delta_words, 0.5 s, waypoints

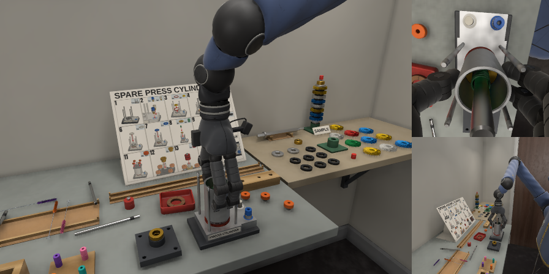R 15 333 510, 0 100 0, 35 0 -94, 48, tips 0 -35 176, 15 36 178, -15 35 178. Base. Camera 1234, -1 36 93, 100 2 0

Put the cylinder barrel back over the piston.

R down 10 tipaway 0 close 15t500513497i500488497m500489497 B500500500
